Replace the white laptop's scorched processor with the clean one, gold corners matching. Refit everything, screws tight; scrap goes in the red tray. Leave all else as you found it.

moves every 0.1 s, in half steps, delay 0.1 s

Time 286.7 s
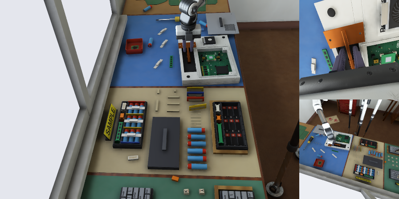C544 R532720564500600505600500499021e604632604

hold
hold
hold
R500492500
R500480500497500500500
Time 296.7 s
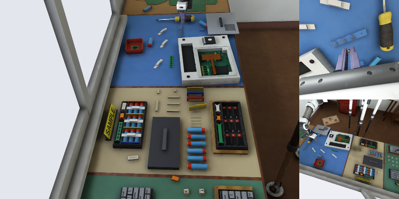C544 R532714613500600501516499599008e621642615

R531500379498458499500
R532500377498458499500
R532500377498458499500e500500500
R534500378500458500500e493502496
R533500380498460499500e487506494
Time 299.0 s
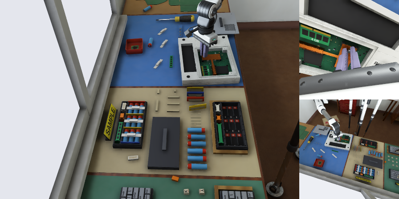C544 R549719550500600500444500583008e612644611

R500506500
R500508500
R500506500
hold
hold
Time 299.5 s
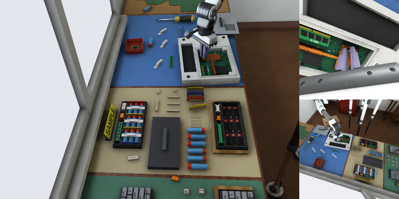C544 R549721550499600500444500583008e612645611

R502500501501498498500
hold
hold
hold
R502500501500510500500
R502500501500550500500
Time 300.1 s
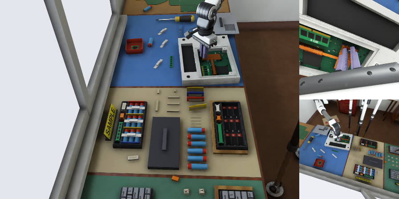C544 R549721550500600500444500583008e612644611

R502500501500596500500
R502500501498624499500e503518500
R502500501498630499500
R502500501500632500500e504522501
R502500501500632500500
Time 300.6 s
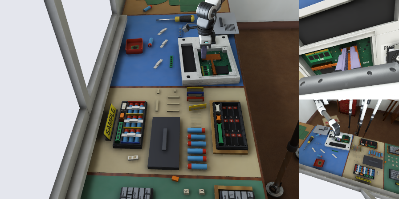C544 R549721550500600500526500597008e613648611

R501500498500632500500
R501500498498630499500e506524500
R501500498500630500500
R500500500499630502500
R500502500499630502500e507528498
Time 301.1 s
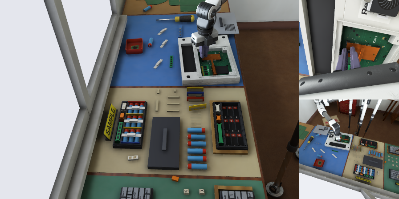C544 R549721550500600501598500518008e614653611

R500500500499630502500
R500500500500632500500
R500500500500632500500e505530497
R500502500499630502500
R500502500499630502500
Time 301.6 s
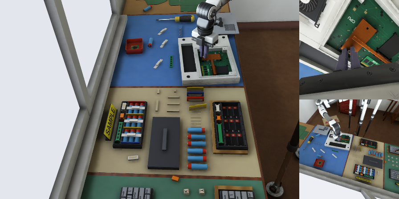C544 R549721550500600501559500419008e615661610

R500500500500630500500e507534492
R500500500500630500500
R500500500500630500500
R500502503500630500500
R500502503500630500500e506540487
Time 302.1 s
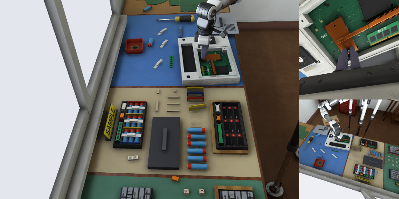C544 R549721549500600500454500411008e617669608

R500502503502632501500e504516495
R500502503503632500500
R500500503501630498500
R503500503500630500500
R503502503502622501500
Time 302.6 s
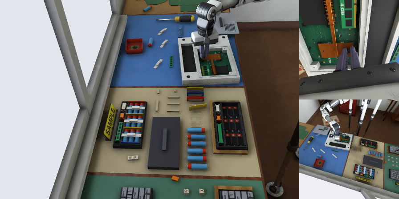C544 R549721549500600500400500503008e618676605

R503502503501582498500
hold
hold
hold
R500500500500500500500
hold
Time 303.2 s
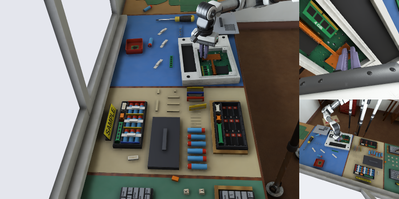C544 R549721549499600500412500548008e619679604

hold
hold
R500500500500500500500
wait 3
R500500500500500500510
R500500500500500500505
hold
hold
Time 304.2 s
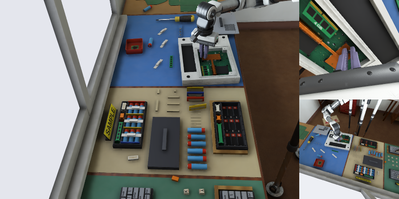C544 R549721549499600499413500549018e619679604

hold
hold
R500500500501488498500
R502500501503444500500
R502500501503400500500
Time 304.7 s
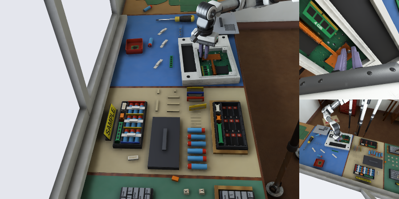C544 R549721549500600500410500544013e618678604

R502500501500374500500
R500500500500370500500e495462515
R499500502500370500500
R500500500500370500500
R500498500500370500500
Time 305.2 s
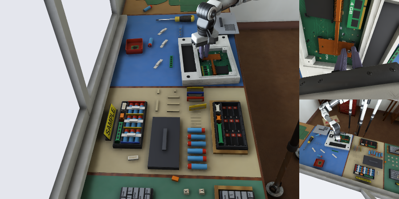C544 R549721550500600500418500443013e617667608

R500498500500370500500e493468508
R500498500500372500500
R500500500500372500500
R500500500500370500500e493468505
R498500499500370500500
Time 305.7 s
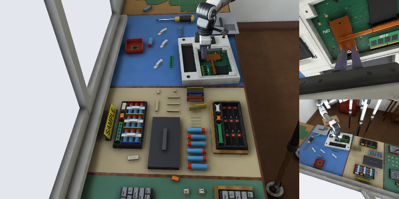C544 R549721550500600500514500401013e615659610

R500500500500370500500e495474503
R499498502500370500500
R500500500500370500500e496478502
R500500500501372498500
R500500500500372500500
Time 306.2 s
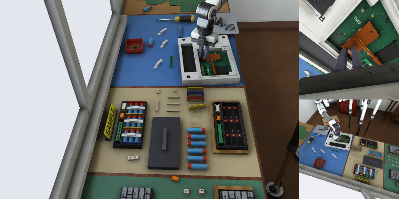C544 R549721550500600500595500469013e614652611

R500498500500370500500e497482500
R500500500500370500500
R498500499500370500500
R500500500500370500500
R500500500501370498500e496486499
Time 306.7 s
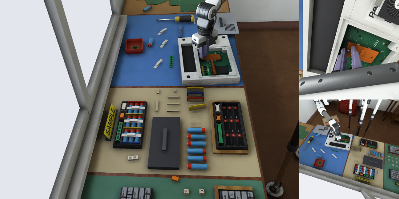C544 R549721550500600500570500571013e613647611

R500500500501370498500
R498500499500370500500
R500500500500370500500
R500498500500382500500e497486500
R500500500500426500500
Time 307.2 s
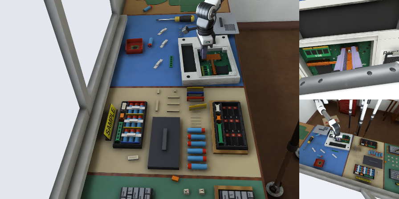C544 R549721550500600500467500594013e612643610

R500500500500470500500
hold
hold
hold
hold
hold
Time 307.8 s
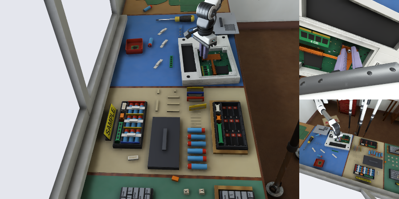C544 R549721550500600500447500585013e612643610

R502500501
hold
hold
hold
R500500500500500500487
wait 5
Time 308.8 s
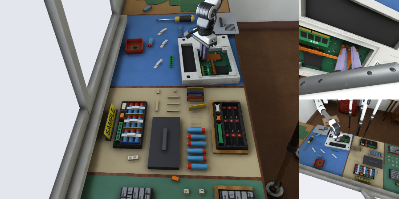C544 R549721550500600500447500585008e612643611

R500500500500510500500
R500500500500554500500
R500500500500598500500
R500500500500624500500e504520501
R500500500500630500500
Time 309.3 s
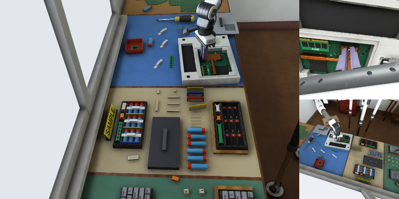C544 R549721550500600500488500599008e612645611

R500500500499630502500
R500500500499630502500
R500500500500630500500
R500502500500630500500e503520500
R500502500500630500500
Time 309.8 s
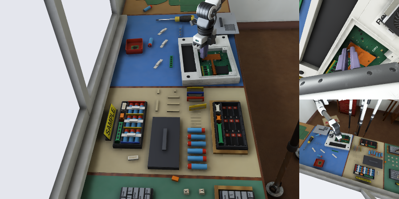C544 R549721550500600500584500554008e613649611

R500502500500630500500e507526501
R500502500500630500500
R502502501500628500500
R502502501499628502500e508528499
R502502501500630500500
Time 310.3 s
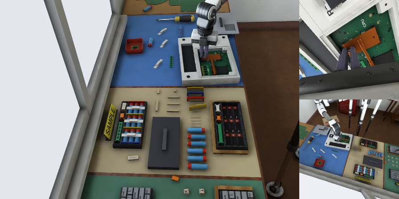C544 R549721550500600500586500450008e614655611

R502502501500630500500
R502502501500630500500
R502502501500630500500e507532495
R502502501500630500500
R502502501500630500500
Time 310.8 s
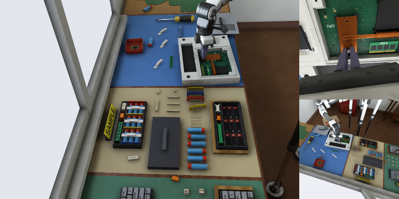C544 R549720550500600500493500400008e616662610

R502502501500630500500e508540491
R502502501500630500500
R502502501500630500500
R502502501498630499500
R502502501498630499500
